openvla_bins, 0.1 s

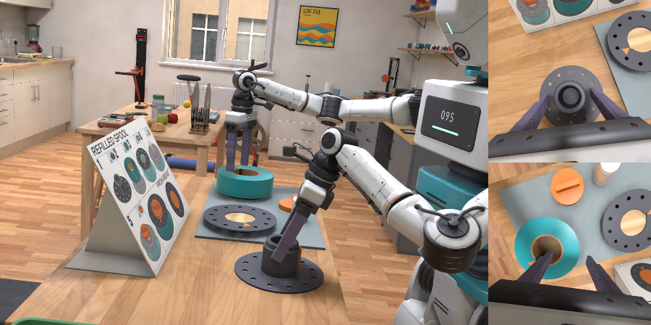R -20 6 1559, -8 97 24, -45 18 -88, 85. L 83 183 1108, -43 86 28, 19 -22 96, 102. Camera 500, 9 -97 -24

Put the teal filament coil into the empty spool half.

127 138 130 128 128 128 169 131 118 122 126 133 130 202
